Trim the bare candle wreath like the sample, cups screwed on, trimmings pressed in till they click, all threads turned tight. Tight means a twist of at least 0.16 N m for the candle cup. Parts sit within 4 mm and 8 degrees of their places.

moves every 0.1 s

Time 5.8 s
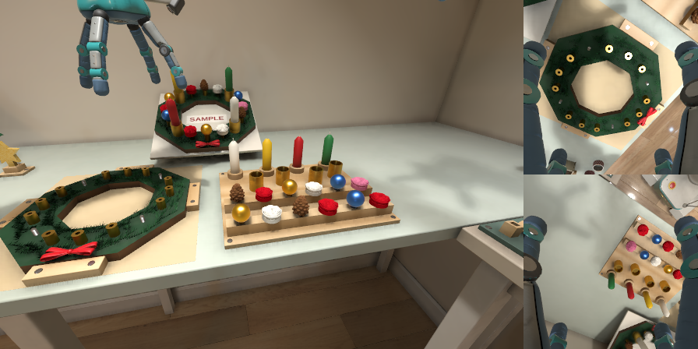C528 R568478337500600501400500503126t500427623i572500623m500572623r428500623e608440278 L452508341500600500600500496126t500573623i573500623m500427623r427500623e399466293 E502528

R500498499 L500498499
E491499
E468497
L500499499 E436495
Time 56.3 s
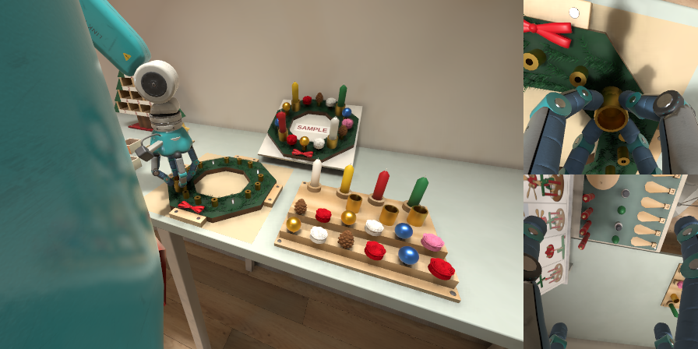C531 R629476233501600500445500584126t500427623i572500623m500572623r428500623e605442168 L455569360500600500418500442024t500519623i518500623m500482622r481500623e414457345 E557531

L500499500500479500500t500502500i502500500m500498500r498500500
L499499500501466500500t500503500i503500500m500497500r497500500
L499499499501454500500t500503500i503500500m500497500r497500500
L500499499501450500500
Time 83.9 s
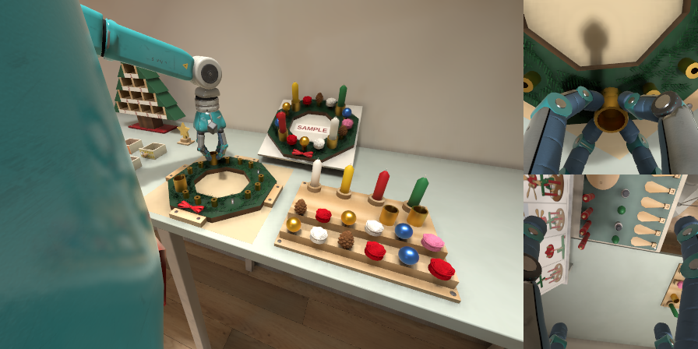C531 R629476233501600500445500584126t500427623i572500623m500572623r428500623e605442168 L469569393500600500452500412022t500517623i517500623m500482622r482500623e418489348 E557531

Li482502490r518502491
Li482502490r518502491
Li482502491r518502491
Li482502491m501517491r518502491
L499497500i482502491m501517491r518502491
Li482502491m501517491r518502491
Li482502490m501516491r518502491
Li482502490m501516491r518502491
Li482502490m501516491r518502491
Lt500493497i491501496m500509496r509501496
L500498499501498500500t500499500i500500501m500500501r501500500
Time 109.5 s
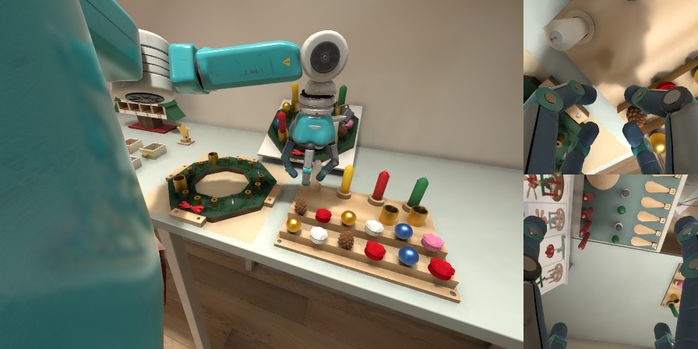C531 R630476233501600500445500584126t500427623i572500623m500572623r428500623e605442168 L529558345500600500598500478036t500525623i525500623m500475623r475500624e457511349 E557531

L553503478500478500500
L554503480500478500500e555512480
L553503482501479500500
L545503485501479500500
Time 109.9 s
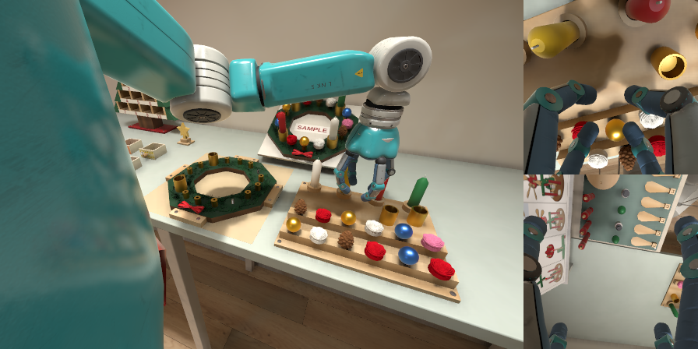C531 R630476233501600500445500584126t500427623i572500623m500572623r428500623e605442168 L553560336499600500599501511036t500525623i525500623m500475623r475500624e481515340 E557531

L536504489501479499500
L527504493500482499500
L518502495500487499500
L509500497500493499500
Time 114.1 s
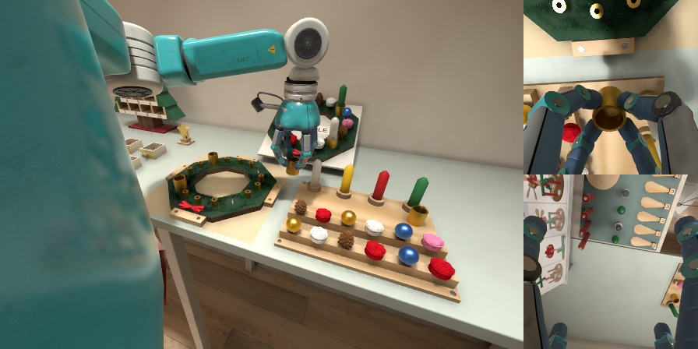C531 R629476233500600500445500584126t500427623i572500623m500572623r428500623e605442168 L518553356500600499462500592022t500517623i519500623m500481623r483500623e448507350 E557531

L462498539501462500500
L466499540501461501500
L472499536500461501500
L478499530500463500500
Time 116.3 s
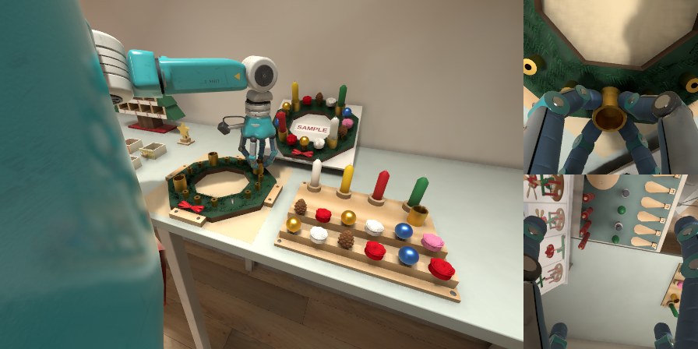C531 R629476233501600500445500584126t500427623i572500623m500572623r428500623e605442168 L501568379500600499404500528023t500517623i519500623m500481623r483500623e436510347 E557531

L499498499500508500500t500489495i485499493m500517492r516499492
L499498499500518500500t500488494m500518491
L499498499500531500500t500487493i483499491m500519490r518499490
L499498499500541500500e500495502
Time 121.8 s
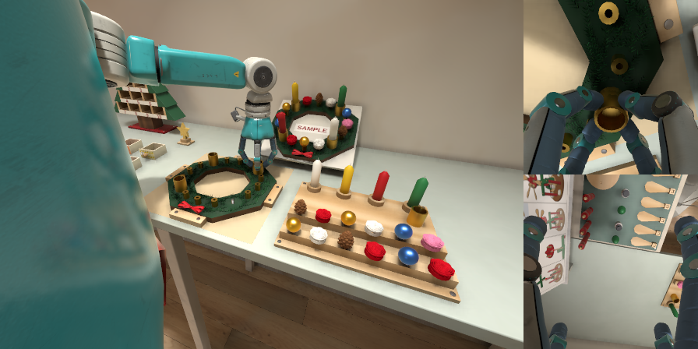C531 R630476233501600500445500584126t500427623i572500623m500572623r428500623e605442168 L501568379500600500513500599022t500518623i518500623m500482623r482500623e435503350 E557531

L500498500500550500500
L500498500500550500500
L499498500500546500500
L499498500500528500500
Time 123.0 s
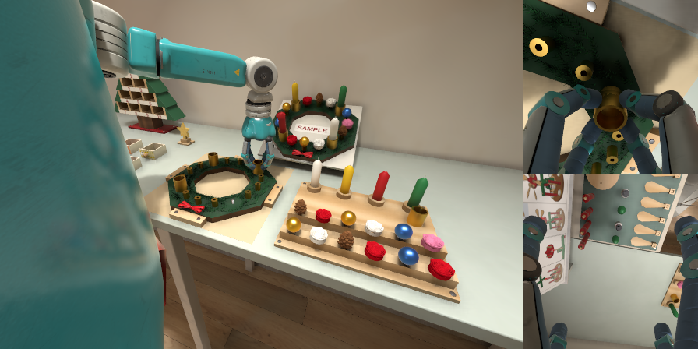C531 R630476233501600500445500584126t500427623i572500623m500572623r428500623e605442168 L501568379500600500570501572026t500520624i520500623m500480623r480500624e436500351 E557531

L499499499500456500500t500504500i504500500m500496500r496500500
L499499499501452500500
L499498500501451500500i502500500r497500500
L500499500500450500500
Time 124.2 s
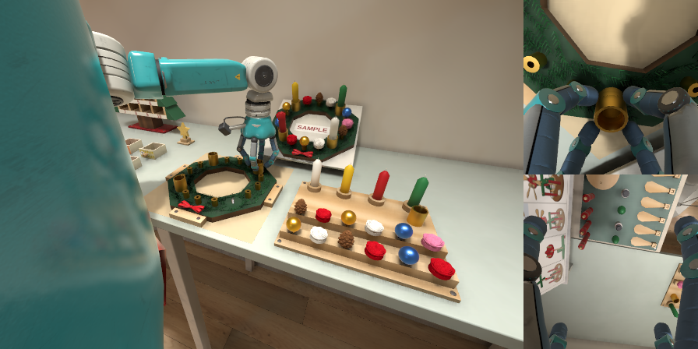C531 R629476233501600500445500584126t500427623i572500623m500572623r428500623e605442168 L501568379500600500401500516034t500524624i523500623m500476623r476500624e436511346 E557531

L500498500500490500500
hold
hold
L499499499500501500500t500494500i496500500m500505500r506500500
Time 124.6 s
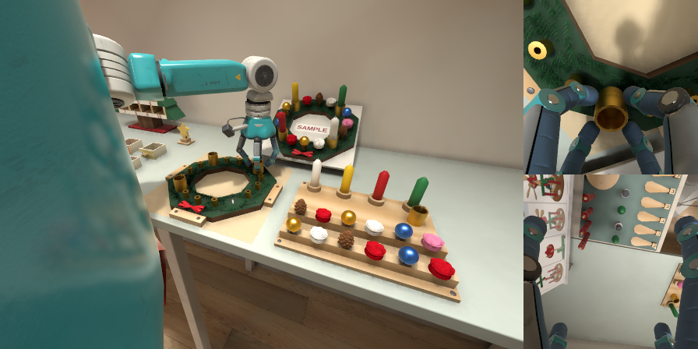C531 R629476233501600500445500584126t500427623i572500623m500572623r428500623e605442168 L501568379500600499400500507034t500524624i523500623m500476623r476500624e436511346 E557531

L499499499500503500500i495500500m500506500r507500500
L499499499500507500500t500494500i495500500m500506500r507500500
L500499500500510500500t500497499i494500500m500506499r502500499
L500499500500514500500t500499499i494500500m500501499
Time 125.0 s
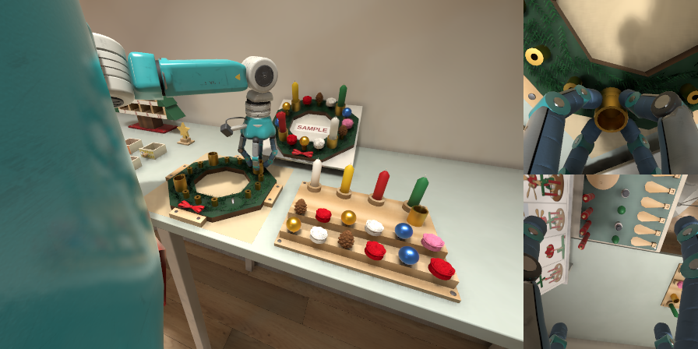C531 R629476233501600500445500584126t500427623i572500623m500572623r428500623e605442168 L501568379500600499401500516025t500519624i519500624m500481624r480500625e436511347 E557531

L500499500500520500500t500495498i496500498m500505498r507500497
L499498500500532500500t500490496i490500495m500511495r514500495
L499498500500542499500t500488495i487500493m500515494r517500493
L500498500499548499500i487500493m500514493
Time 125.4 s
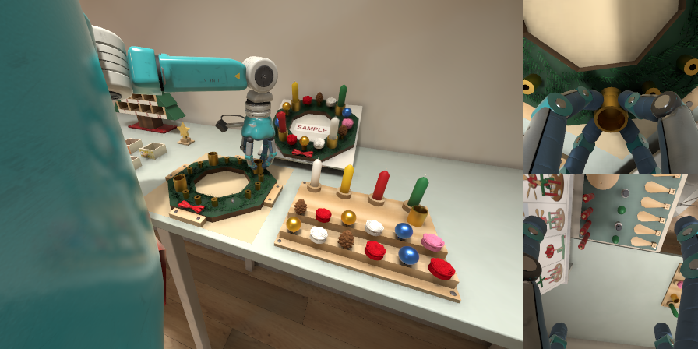C531 R629476233501600500445500584126t500427623i572500623m500572623r428500623e605442168 L501568379500600500414500551023t500518624i518500623m500482623r482500624e436508348 E557531

L500498499499549500500r515500493
L499498499500549500500t500489495i487500493m500514493
L499498499500549499500i486500493
L499498500500549499500t500488495m500515493r516500493
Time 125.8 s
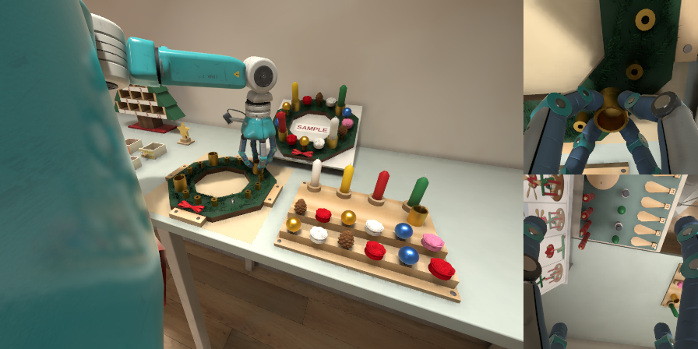C531 R630476233501600500445500584126t500427623i572500623m500572623r428500623e605442168 L501568379500600500479500598022t500518624i517500623m500482623r482500624e435504350 E557531

L499498500500549500500e501496502
L499498500500549500500t500488494i485500492r517500492
L500498499499549500500m500516492
L499498499499549500500
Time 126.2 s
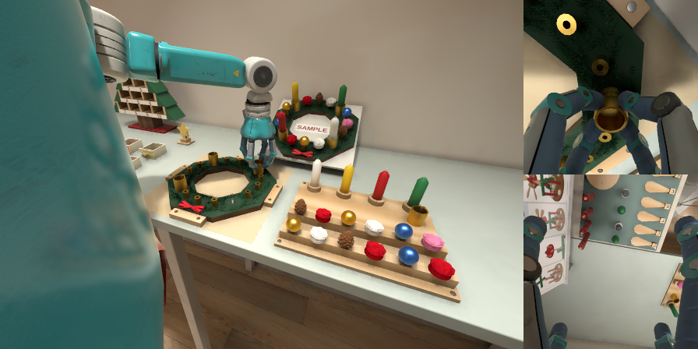C531 R629476233501600500445500584126t500427623i572500623m500572623r428500623e605442168 L501568379500600500551500586022t500517624i517500623m500482623r482500624e436501351 E557531

L499498500500546500500t500487494i484500492m500517492
L499498500500529500500r518500491
L499498499500510500500
hold
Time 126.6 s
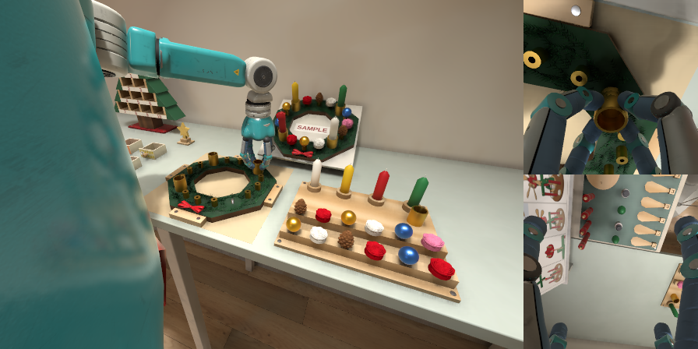C531 R629476233501600500445500584126t500427623i572500623m500572623r428500623e605442168 L501568379500600500583500556022t500517624i517500623m500482623r482500624e436499351 E557531

Lt500486493i483500491m500518491r519500490
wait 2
L499498500500499500500t500493497i491500496m500509496r510500496
L499498500500496500500t500500501i499500500m500501500r500500501
L499498500500488500500t500502500i501500500m500499500r499500500
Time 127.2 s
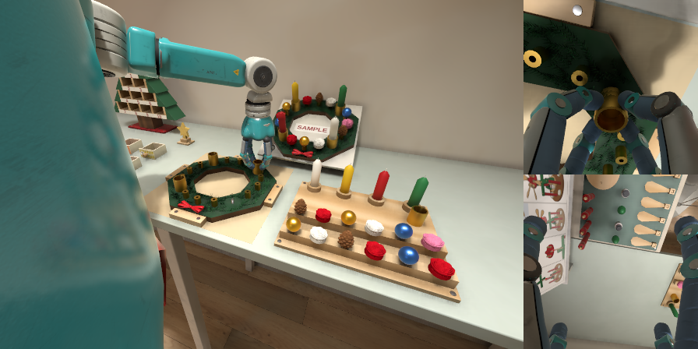C531 R629476233501600500445500584126t500427623i572500623m500572623r428500623e605442168 L501568379500600500581500559023t500518624i518500623m500481624r481500624e436499351 E557531

L500498499500479500500t500502500i503500500m500498500r498500500
L500499499500466500500t500503499i504500499m500497499r497500499
L500499500501455500500t500505499i505500499m500495499r495500499
L499499500501451501500t500504499i504500500r496500499
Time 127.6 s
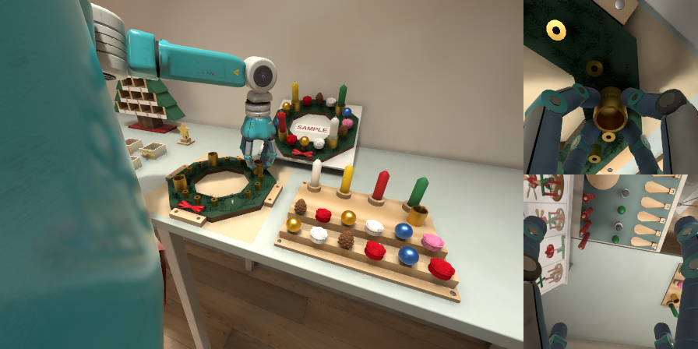C531 R629476233501600500445500584126t500427623i572500623m500572623r428500623e605442168 L501568379500600500544500590031t500522624i522500623m500478623r478500624e436501351 E557531

L499498499500449500500i502500500m500498500r498500499e500510496
L499499499500449500500
L499499499501449500500t500499500
L500499500501449500500
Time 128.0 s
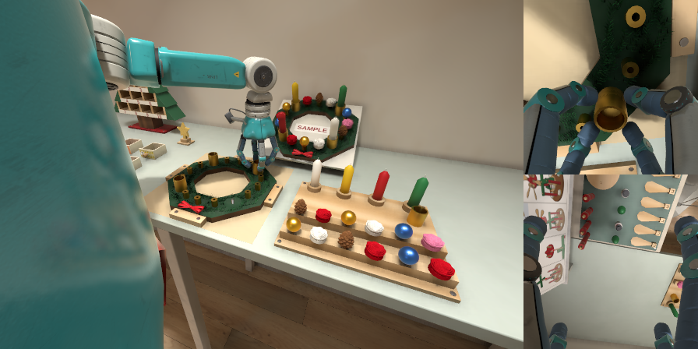C531 R629476233501600500445500584126t500427623i572500623m500572623r428500623e605442168 L501568379500600500469500595035t500524623i524500623m500476623r476500623e435505349 E557531

L500499500500450500500
L500499499500450500500
L499498499500449501500
L499498499500449501500e502512494
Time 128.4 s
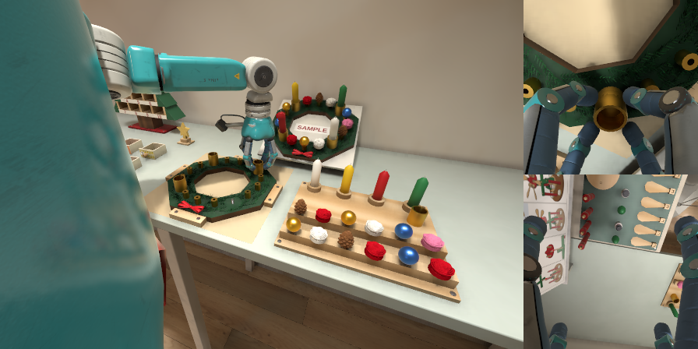C531 R629476233501600500445500584126t500427623i572500623m500572623r428500623e605442168 L501568379500600500417500556034t500523623i524500623m500476623r476500623e436508348 E557531

L499499500501453500500
L499499500501471500500
L500499499500489500500
hold
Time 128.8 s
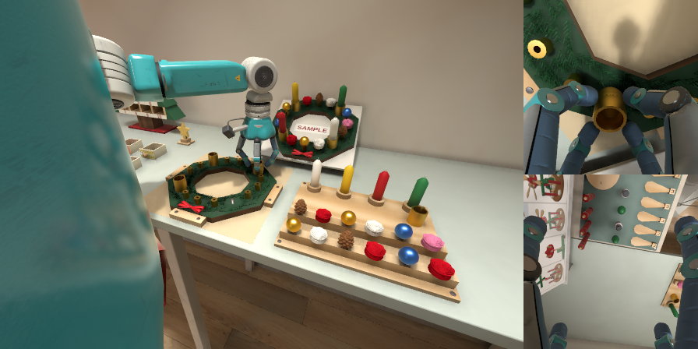C531 R629476233501600500445500584126t500427623i572500623m500572623r428500623e605442168 L501568379500600500400500504034t500523623i524500623m500476623r476500623e436512346 E557531

hold
L499498500
hold
L499499500500501500500t500495500i496500500m500505500r504500500
L500499500500502500500
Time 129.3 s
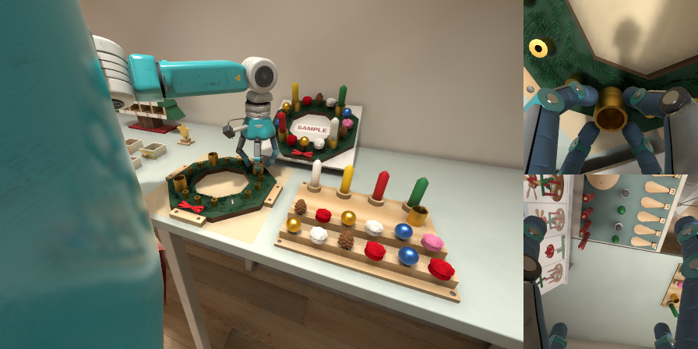C531 R629476233501600500445500584126t500427623i572500623m500572623r428500623e605442168 L501568379500600499400500504032t500522623i523500623m500477623r477500623e436512346 E557531

L500498500500505500500t500495500i496500500m500505500r504500500
L499498499500508500500i496500500m500505500r504500500
L499499499500512500500t500501500i496500500m500503500r504500500
L499499500500516500500i501500500m500500499r502500500
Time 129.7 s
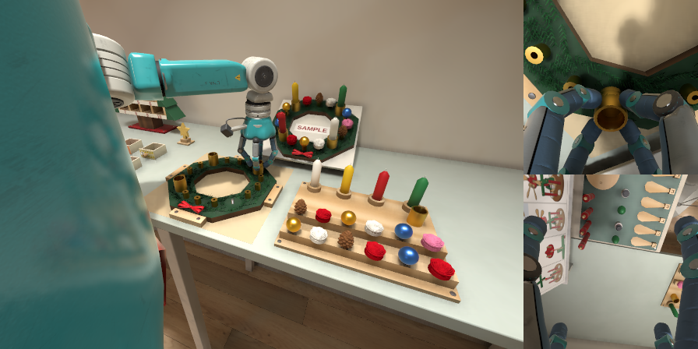C531 R629476233501600500445500584126t500427623i572500623m500572623r428500623e605442168 L501568379500600500401500516025t500520624i519500623m500481624r480500623e436511347 E557531

L499499500500525500500t500493497i494500497m500508496r506500497
L499499500500538500500t500488495i487500494m500515493r513500494
L499499499500546500500t500486494i481500491m500520490r517500491
L499498499499548499500
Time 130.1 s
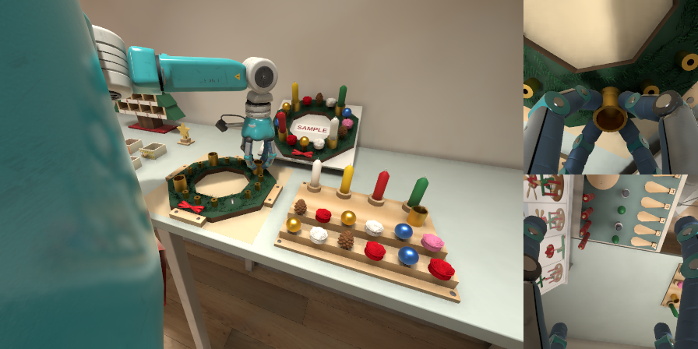C531 R629476233501600500445500584126t500427623i572500623m500572623r428500623e605442168 L501568379500600500422500563022t500517623i518500622m500482623r482500622e436507348 E557531

L500498499499549499500
L500498500500549500500i484500492
L499498500500549500500
L499498500500549500500
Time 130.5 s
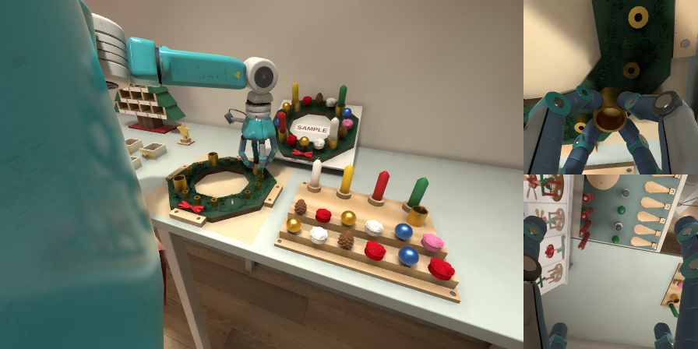C531 R630476233501600500445500584126t500427623i572500623m500572623r428500623e605442168 L501568379500600500485500599022t500517623i518500622m500482623r482500622e436503350 E557531

L499498500500549499500
L499498500499549499500e500495502
L499498500499549500500
L500498499500549500500
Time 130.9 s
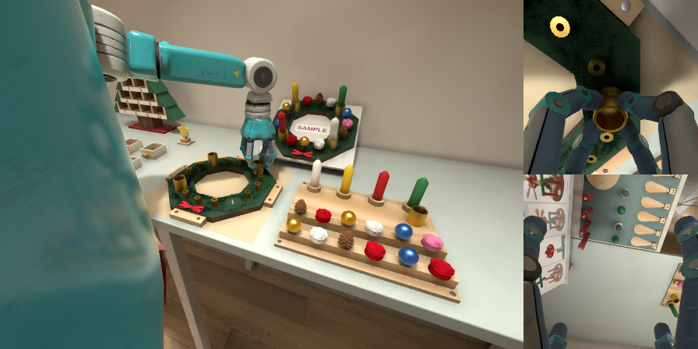C531 R629476233501600500445500584126t500427623i572500623m500572623r428500623e605442168 L501568379500600499556501583022t500517623i518500622m500482623r482500622e436501351 E557531

L499498499500538500500
L499498499500518500500
L499498500500505500500
hold
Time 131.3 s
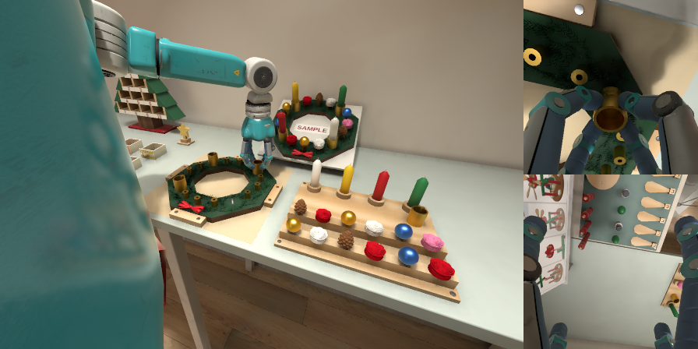C531 R629476233501600500445500584126t500427623i572500623m500572623r428500623e605442168 L501568379500600500581500559022t500517623i518500622m500482623r482500622e436499351 E557531

hold
L499498499500498500500t500494498i491500497m500510496r508500497
L499498499500496500500t500501500i499500500m500501500r501500500
L499498499500489500500t500501500i501500500m500499500r499500500
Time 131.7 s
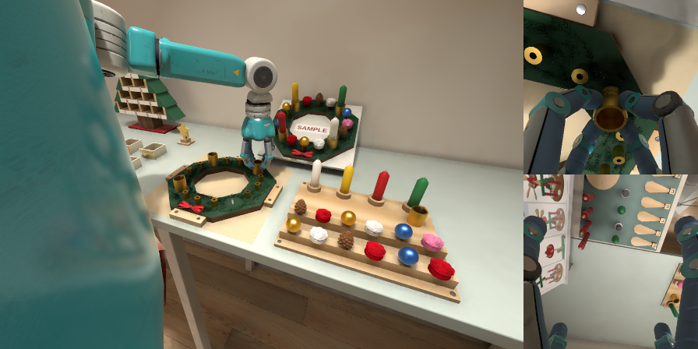C531 R629476233501600500445500584126t500427623i572500623m500572623r428500623e605442168 L501568379500600500579500561024t500518623i519500623m500481623r482500623e436499351 E557531

L499499499500479500500t500502499i502500499m500497499r498500499
L500499499500466500500t500503499i503500499m500497499r497500499
L500499500500456500500m500497500
L499499500500451500500i502500500e500510496
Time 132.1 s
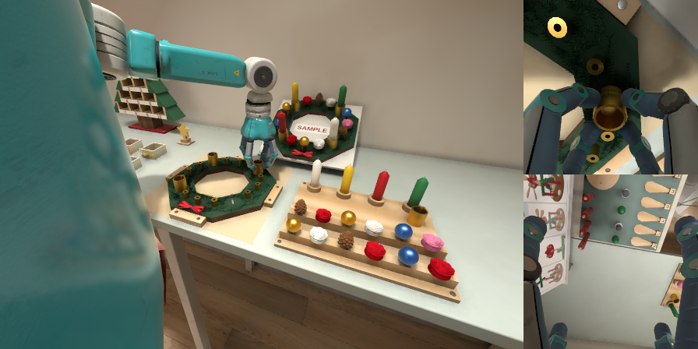C531 R629476233501600500445500584126t500427623i572500623m500572623r428500623e605442168 L501568379500600499542501591030t500522623i522500622m500478623r479500622e436501351 E557531

L499499499501450500500t500502501r499500501
L499499499501450500500m500499500r499500501
L500498499500450500500i501500501m500499500r499500501
L500498500500450500500r499500500
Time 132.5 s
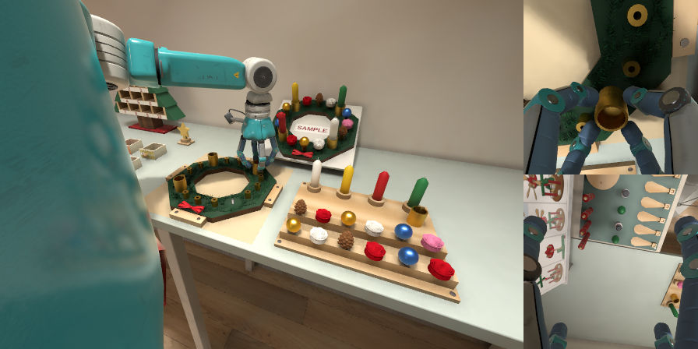C531 R629476233501600500445500584126t500427623i572500623m500572623r428500623e605442168 L501568379500600500478500597033t500524623i523500622m500477623r477500623e435505349 E557531

L499499500501450501500r499500500
L499499499500450501500
L500499499500450500500
L500499500501451500500e502513494
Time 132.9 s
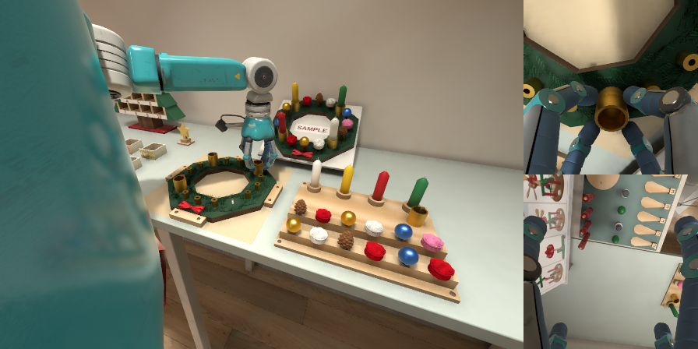C531 R629476233501600500445500584126t500427623i572500623m500572623r428500623e605443168 L501568379500600499412500547034t500524623i524500623m500477623r477500623e436508348 E557531

L500499500501454500500
L499499499500471500500
L499498499500490500500
hold
